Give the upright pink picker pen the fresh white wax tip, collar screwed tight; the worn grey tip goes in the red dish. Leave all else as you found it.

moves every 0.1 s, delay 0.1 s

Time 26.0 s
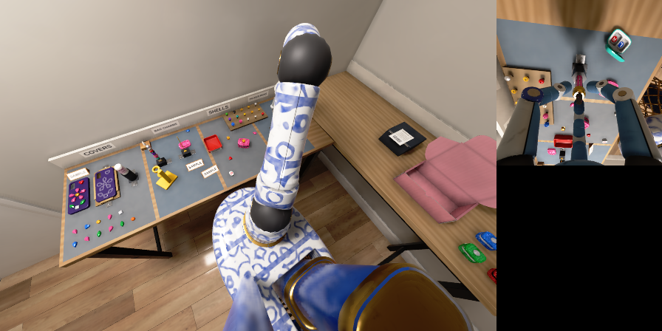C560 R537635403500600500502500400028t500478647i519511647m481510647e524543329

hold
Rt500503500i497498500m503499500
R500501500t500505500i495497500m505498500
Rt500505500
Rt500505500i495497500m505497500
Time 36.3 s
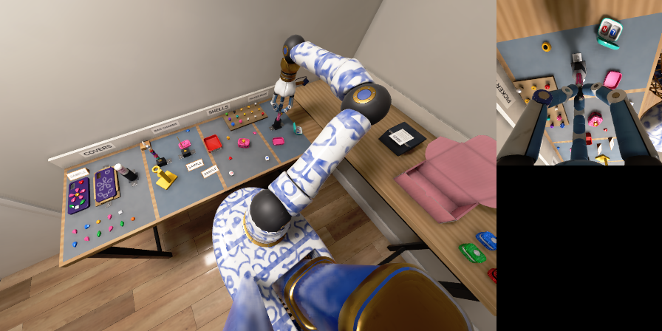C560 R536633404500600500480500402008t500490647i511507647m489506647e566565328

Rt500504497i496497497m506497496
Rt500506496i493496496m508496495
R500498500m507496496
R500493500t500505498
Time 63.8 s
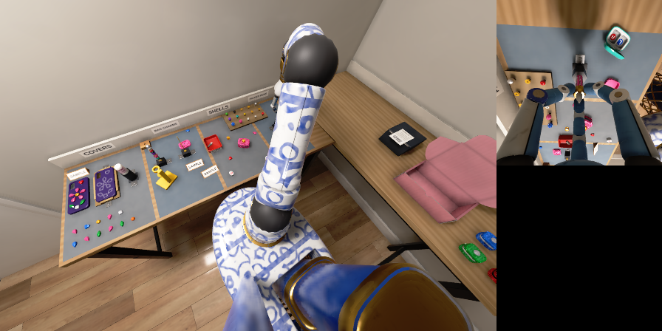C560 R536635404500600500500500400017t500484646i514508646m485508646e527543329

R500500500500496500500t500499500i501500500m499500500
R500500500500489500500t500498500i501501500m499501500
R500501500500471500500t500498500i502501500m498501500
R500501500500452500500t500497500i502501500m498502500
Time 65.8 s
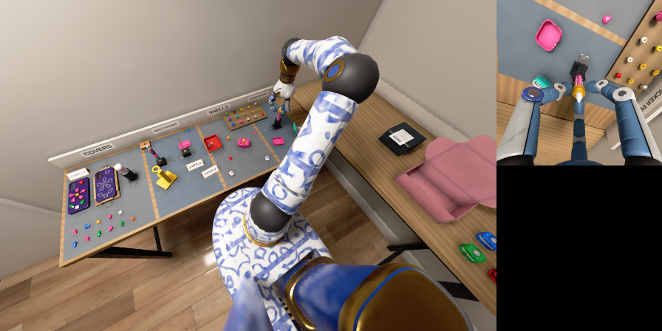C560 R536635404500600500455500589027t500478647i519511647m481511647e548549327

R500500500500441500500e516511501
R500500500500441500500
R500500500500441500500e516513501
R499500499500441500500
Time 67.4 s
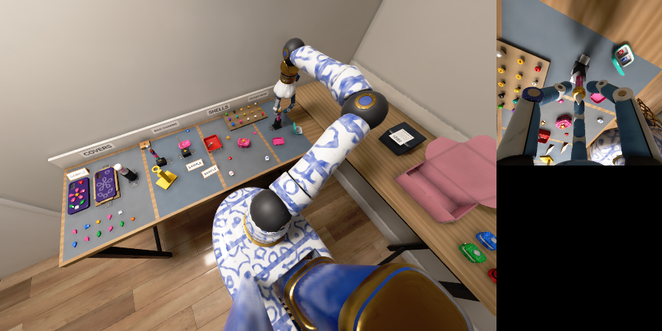C560 R536635404500600500537500407027t500478647i519511647m481511647e569571329

hold
Rt500503500i497499500m503498500
R499499499t500505500i495497500m505497500
R499499499500501500500t500505500
Rt500505500i495497500m505497500
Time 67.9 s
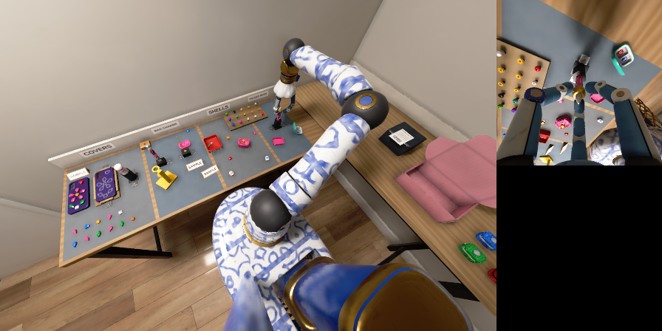C560 R536635404500600500537500407021t500482647i516509647m484509647e569571329

Rt500500499i495497500m501500500
R500500500500505500500t500503498i495497497m505497497
R500501500500525500500t500507496i491495494m510494494e498496500
R500500500500547500500t500509496i490495493m512493493
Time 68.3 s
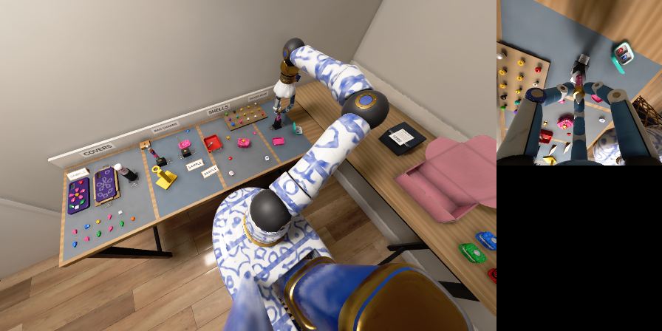C560 R536635404500600500530500405017t500482646i514507647m485508647e569570329

R500500500499558500500t500508497i492496495m509494495
R500499500499560500500t500508497i490496495m510493495e490486498
R500499500500560500500t500509496i489495494m511492494
R500500500500560500500i488495494m511491494
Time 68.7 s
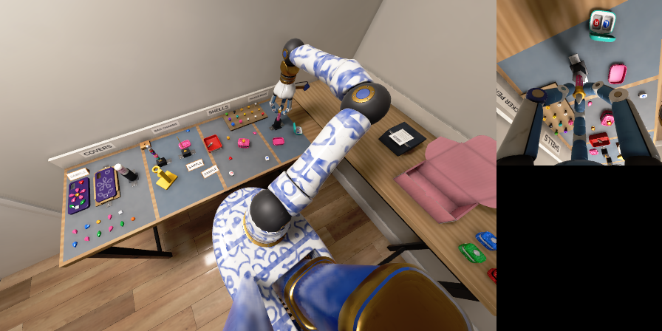C560 R536635404500600500449500414016t500484646i514507646m486509646e566565328

R500500500499560500500e487486499
R500499500499560500500
R500499500500560500500e487487499
R500499500500560500500
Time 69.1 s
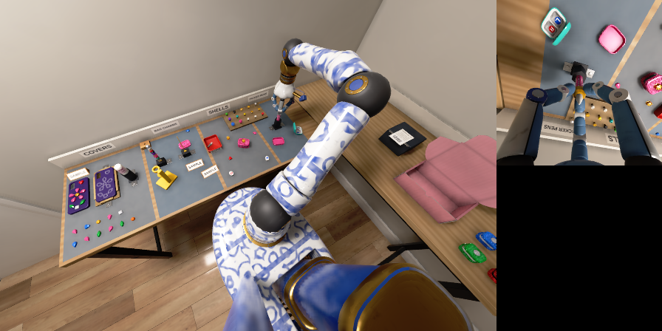C560 R536635403500600500401500485016t500484646i514508646m486509646e560558327

R500500500499560500500
R500500500499560500500e485489500
R501499500500560500500
R501500500500560500500
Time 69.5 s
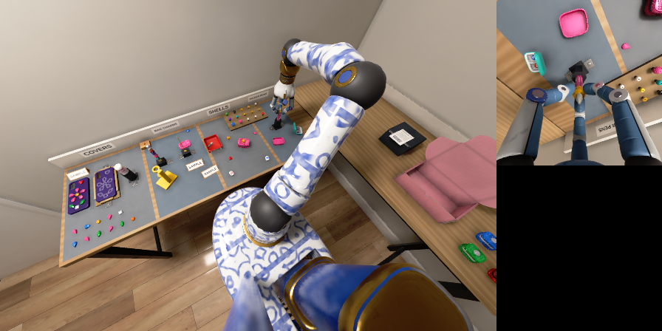C560 R536636403500600500426500567016t500484646i514507646m486509646e554553327

R500500500500560500500m511490493e486491500
R501499500500560501500
R501500500500560501500
R500500500499559500500
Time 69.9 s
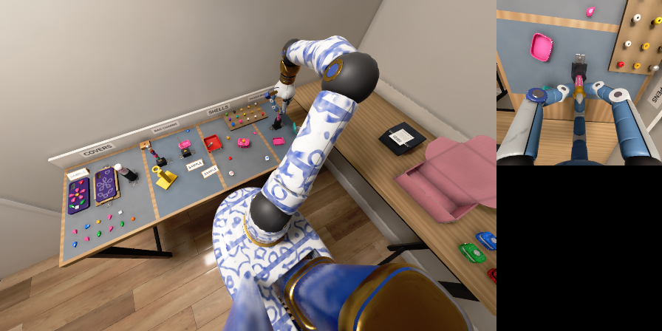C560 R536636403500600500506500600016t500484646i514507646m487508646e548549327

R500500500499559500500e486494501
R500500500500560500500
R500500500500560500500
R500500500500560500500e487496500
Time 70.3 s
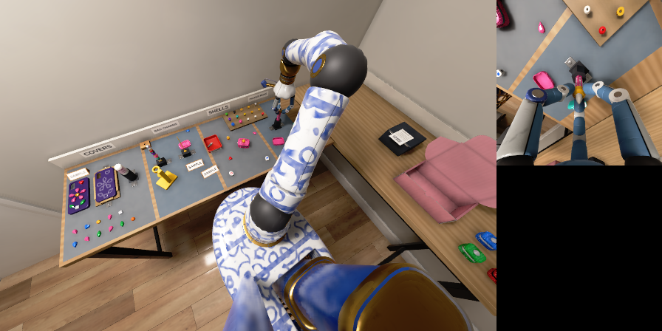C560 R536636404500600500581500559016t500484646i514507646m486508646e541546327

R500500500500560500500
R500500499500560500500
R500500500500560500500
R500500500500560500500m510490493e489497501
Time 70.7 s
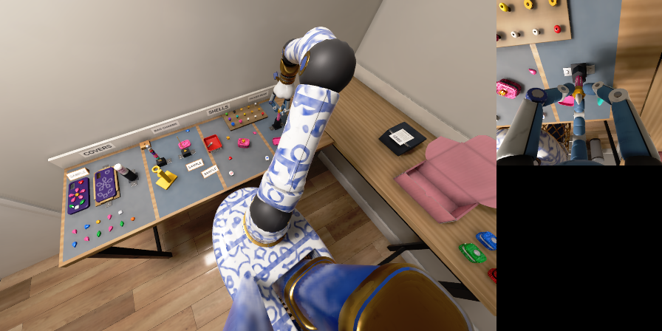C560 R536636403500600500597500474016t500484646i513507646m486508646e535544328

R500500500500559500500
R500500500500559500500
R499500500500560500500
R499500500500556500500
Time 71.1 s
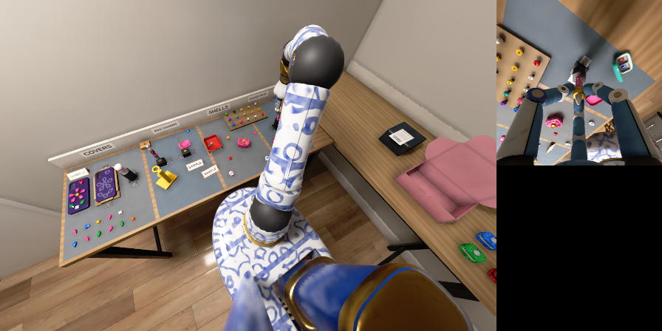C560 R537636403500600500541500409016t500484646i513507646m485508646e530543329

R500500500500535500500
hold
R500499500500502500500
hold
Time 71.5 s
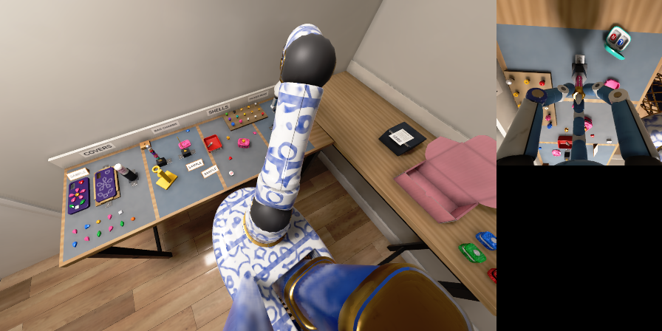C560 R536636403500600500500500400016t500484646i513508646m485508646e526543329

hold
Rt500507497i492496496m509493495e495500502
R499500500500498500500t500502499i497499499m503497499
R499500500500496500500t500499500i501500500m499500500
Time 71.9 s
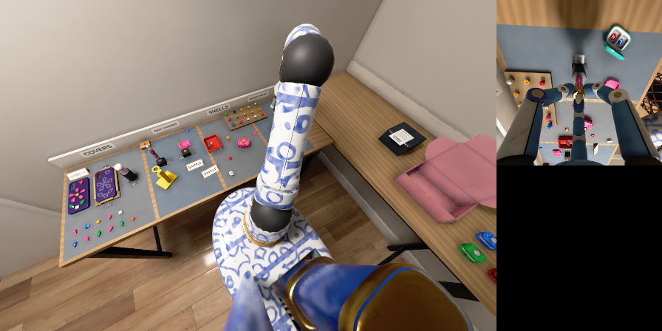C560 R536636403500600500500500400016t500484646i513508646m485508646e525543329

R500500500500490500500t500499500i501500500m499501500e497501501
R500500500500471500500t500498500i501501500m498501500
R500500500500451499500t500498500i502501500m498501500
R501500500500443499500t500497500i502501500m498501500
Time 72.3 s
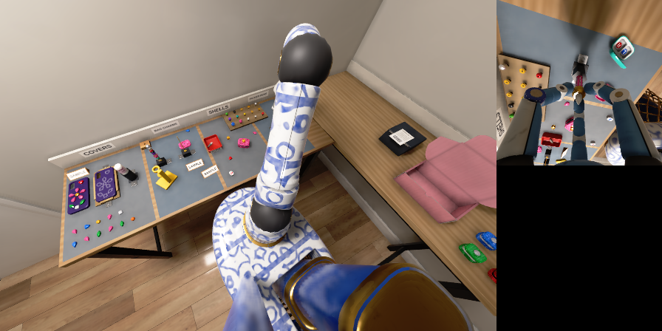C560 R536636403500600500530500405021t500481646i515509646m484509646e524543329

R500500500500441500500t500499500i503501500
R500499500500441500500t500499500m499501500e515501498
R500499500500440500500t500499500i502501500m499501500
R500500500500441500500
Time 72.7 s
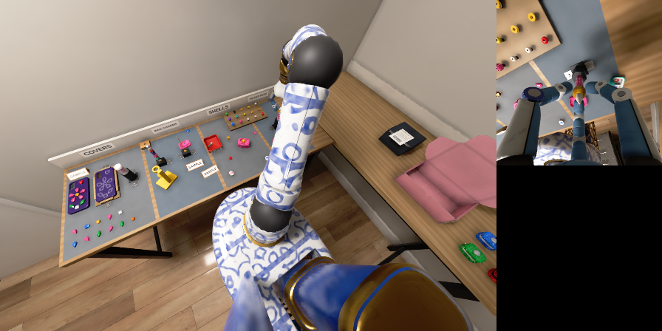C560 R536636403500600500592500462025t500479646i518510646m482510646e529543329

R500500500500440500500i501501500
R500500500500441500500
R500500500500441500500e515504498
R500500500500440500500
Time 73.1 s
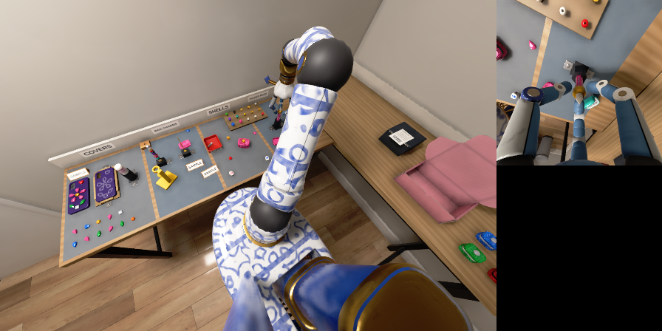C560 R536636403500600500588500547027t500478646i519511646m481511647e534544328

R501500500500441500500
R500500500500441500500
R500499500500441500500e516505499
R500499500500440500500
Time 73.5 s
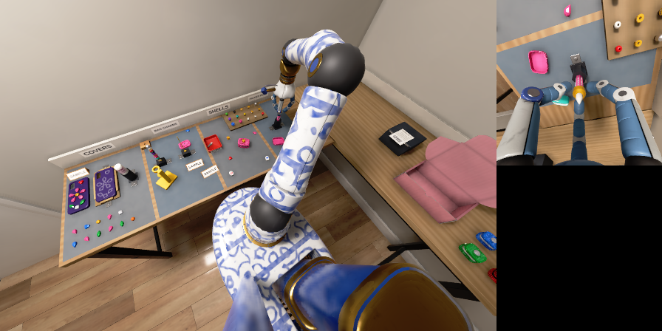C560 R536636403500600500520500598027t500478646i519511646m481511647e540545327

R500500500500441500500
R499500500500441500500
R500500500500441500500e517509499
R501500500500441500500
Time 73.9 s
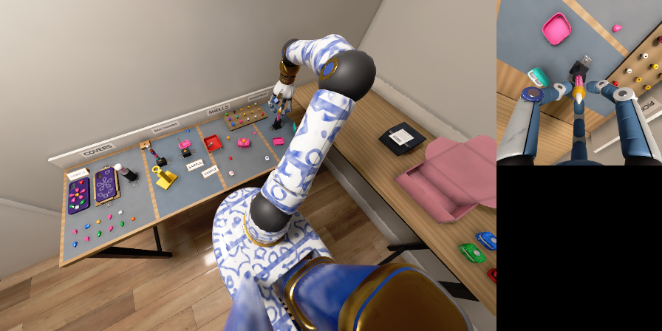C560 R536636403500600500437500578027t500478646i519511646m481511647e546548327

R500500500500441500500
R499500500500441500500
R500500500501441500500e518512500
R500500500501441500500
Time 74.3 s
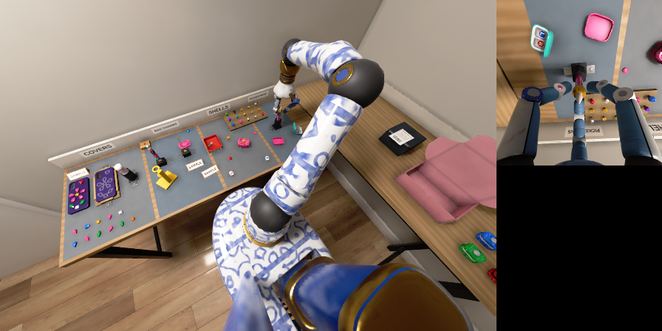C560 R536635404500600500400500501027t500478646i519511646m481511647e552552327

R500500500500441500500
R499500500500440500500
R500500500500440500500e515515502
R501500499500441500500e518519502
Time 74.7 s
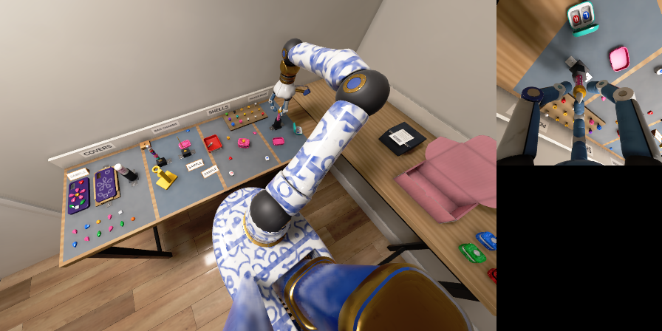C560 R536635404500600500436500423027t500478646i519511646m481511647e559557327

R500501500501441500500
R500501500501443500500e514518502
R499500500500447500500e515523504
R500500500500464500500e514523505
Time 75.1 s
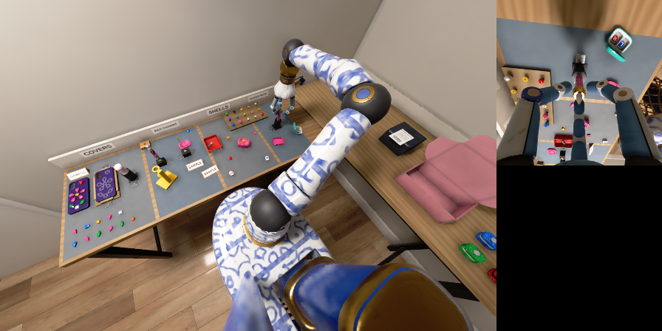C560 R536635404500600500516500401027t500478646i519511646m481511647e566565328

R501500500500485500500
hold
R499500500
hold
hold
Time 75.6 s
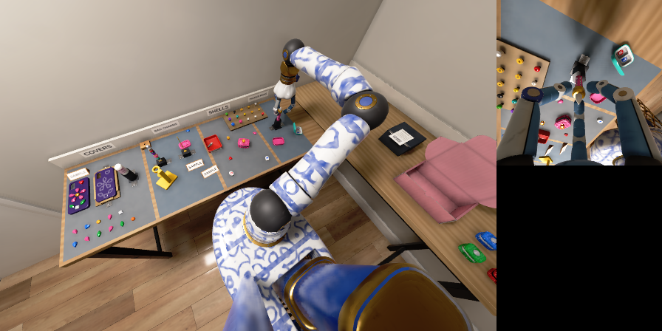C560 R536636404500600500538500407027t500478646i519511646m481511647e569571329

Rt500504500i497498500m504498500
Ri496498500
R500500500500501500500t500504500i496498500m504498500
Rt500504500i496498500m504498500
Rt500504500i496497500m504497500
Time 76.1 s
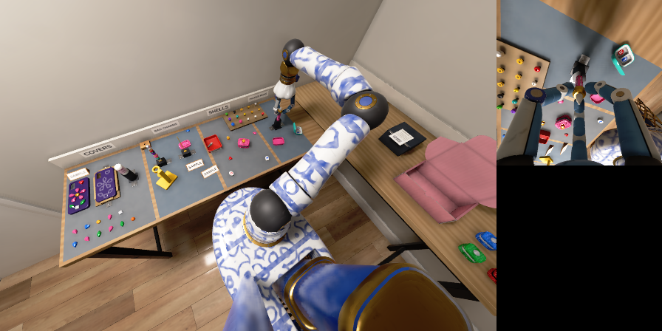C560 R536636404500600500537500407020t500482646i516509646m485509647e569571329

R500499500500505500500t500502499i497498498m504498498
R500500500500525500500t500507496i490494494m510494494
R500500500500547500500t500512494i484491490m516491490
R500500500499558500500t500513493i483491490m517490489e492487497
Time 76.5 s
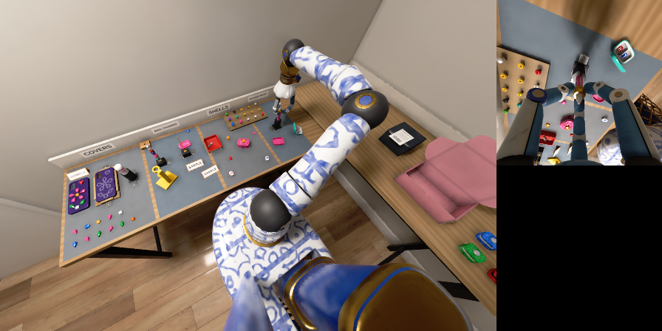C560 R536636404500600500522500402017t500483646i514508646m486508647e569570329

R500499500499559500500m516490490
R501499500500560500500
R501499500500560500500i484490490e489485497
R500499500499560500500
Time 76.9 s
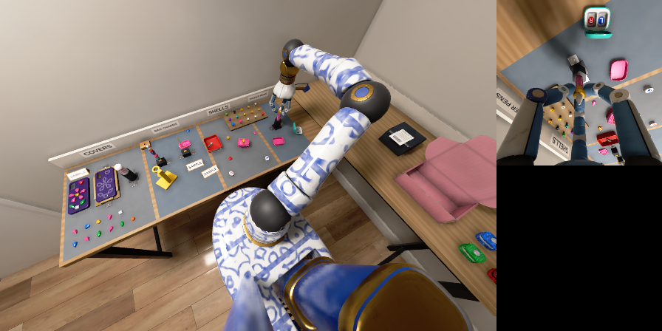C560 R536636404500600500440500420015t500484646i513509646m487508646e564563328

R500499500499560500500
R500499500500560500500e487486498
R501499499500560500500
R501500499500560500500
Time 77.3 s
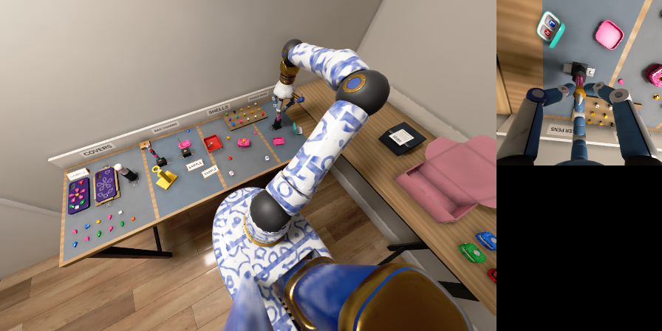C560 R536636404500600500400500496015t500484646i514509646m487508646e559557327

R500500500499560500500e485489499
R500500500499560500500
R500500500500560500500
R500499499500560500500e486491499
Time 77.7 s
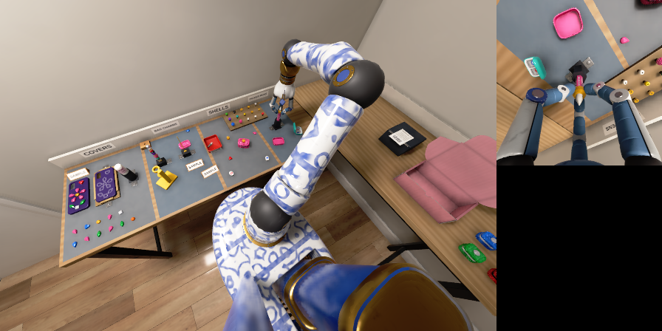C560 R536636404500600500434500575015t500484645i514509646m487508646e552552327

R500499499500559501500
R500500500500560501500i485489491
R500500500500560500500
R500500500499560500500e486494501
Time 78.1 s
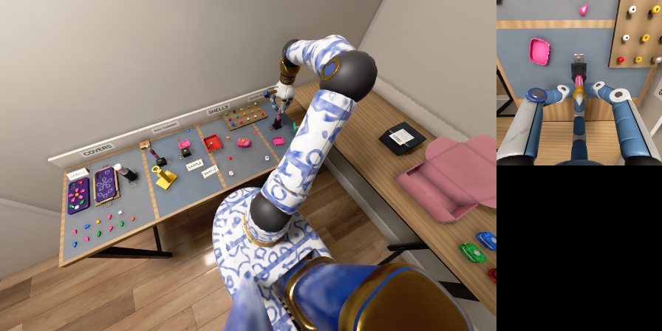C560 R536636404500600500517500599015t500484645i514508646m487508646e545548327

R500500500499559500500
R500500500500559500500
R499500500500560500500m514491491e487495500
R499500500500560500500
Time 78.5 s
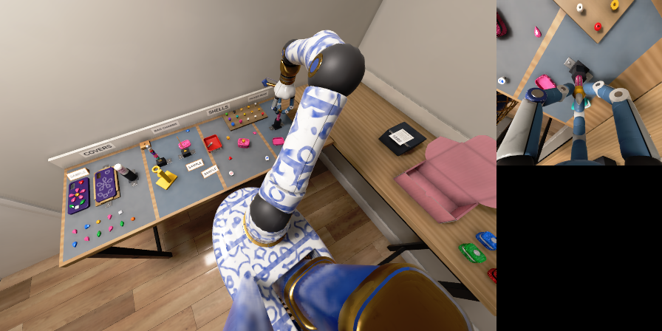C560 R537636403500600500587500550015t500484646i514507646m488507645e539545328

R500500500500560500500
R500500500500560500500
R500500500500560500500e489498502
R500500501500560500500
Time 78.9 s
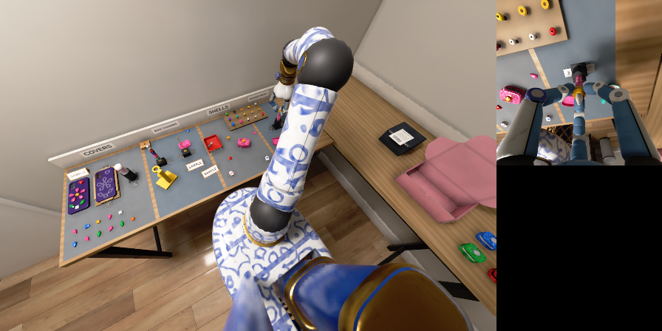C560 R536636403500600500593500464015t500484646i514508646m488507645e533544328

R500500501500560500500
R500500501500560500500i483492491m513489492
R500500500500556500500i483495491m512486492
R500500500500536500500i482498491m510483491
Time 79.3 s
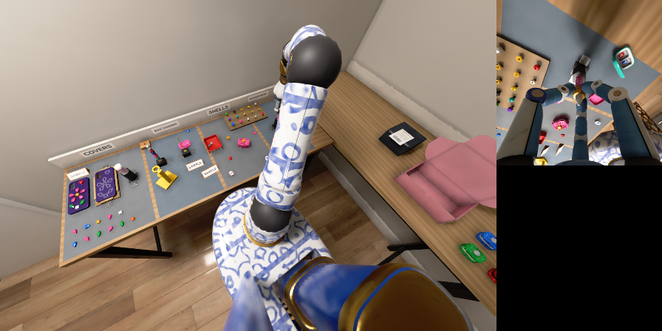C560 R536636403500600500531500405015t500484645i515503645m490512645e528543329

Ri482499492m509481491
R500499500500502500500
Ri481501492m508479491
Rt500510495i488497494m508486493
Rt500503498i495500498m502495498
R500500500500500500500t500499500i500501500m499500500
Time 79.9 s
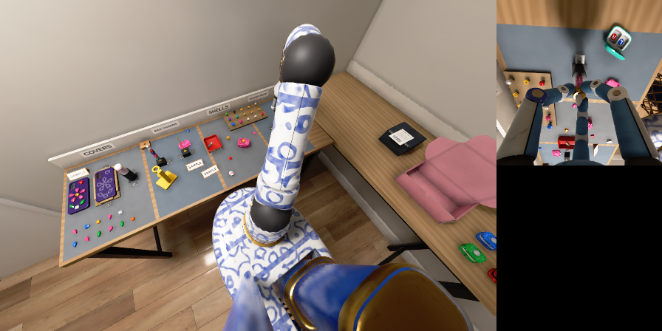C560 R536636403500600500500500400016t500484645i515502645m491513645e525543329

R500499500500499500500t500499500i501501500m498500500
Rt500498500i501502500m498500500
Rt500498500i501502500m498500500
R500499500500499500500t500494500i505505500m493502500e495500501
R500497500t500488501i510509501m486503501
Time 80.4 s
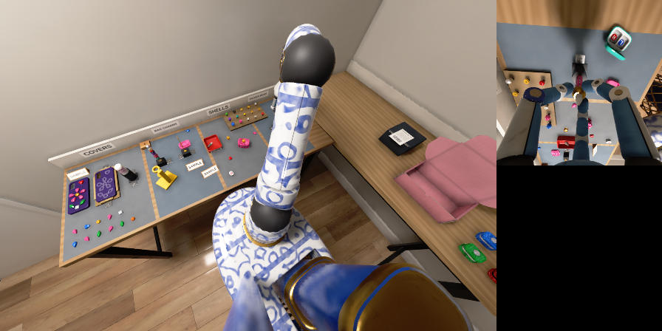C560 R536636403500600500501500400021t500481646i517504645m488514646e525543329

R500494500500498500500t500484501i513512501m482505501
R501488500500495500500t500487501i512511501m485504501
R501482499501490500500t500492500
R502475496506484503500i504504500m495501500
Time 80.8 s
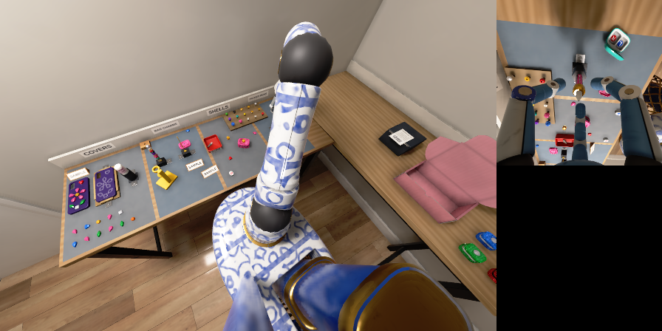C560 R536633403500600500505500400051t500466647i529515646m472518647e524542328

R504470493512481507500
R507471490519481510500
R509476488524482512500
R510478487526483512500
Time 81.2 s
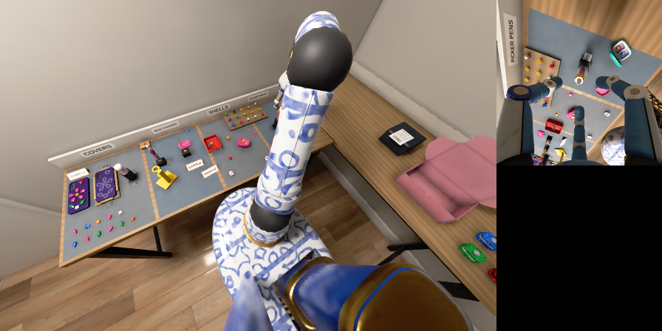C560 R538622401489598516529519406059t500462647i533518646m467519647e527535316

R510479487527484511500
R509481488528486509500
R509482489527487508500
R508484490524490506500
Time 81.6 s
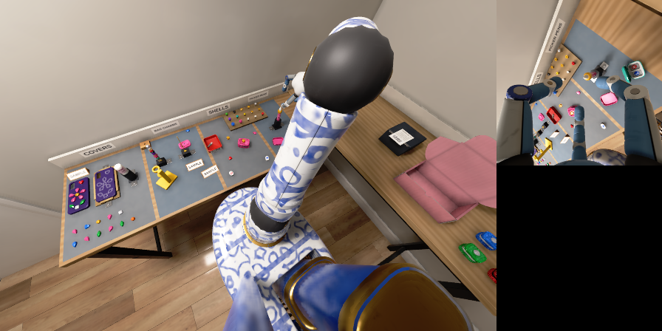C560 R541613397468582547543557430060t500462647i533519646m467519647e529530300

R507488493519493504500
R503493496511496502500
R501497499504498501500
hold
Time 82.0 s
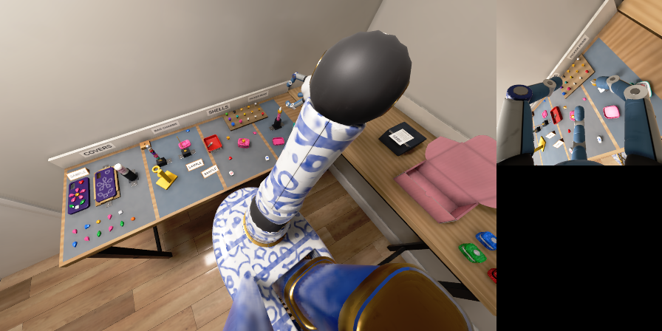C560 R543607394458565563546576454060t500462647i533519646m467519647e529529295

hold
hold
hold
hold
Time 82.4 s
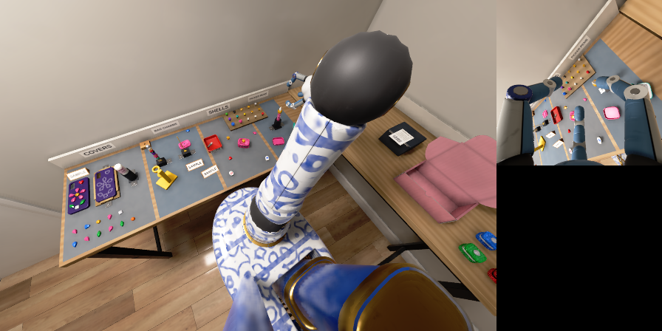C560 R543607394457564564546576454060t500462647i533519646m467519647e529529295

hold
hold
hold
hold
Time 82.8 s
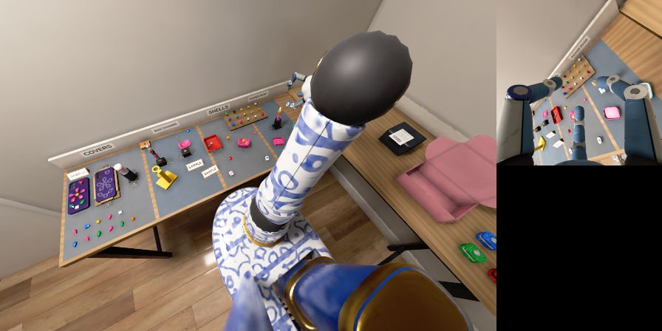C560 R543607394457564563546576454060t500462647i533519646m467519647e529529295

hold
hold
hold
hold
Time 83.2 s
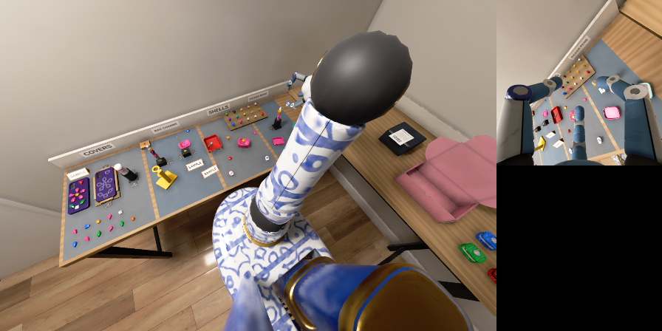C560 R543607394457564563546576454060t500462647i533519646m467519647e529529295

done
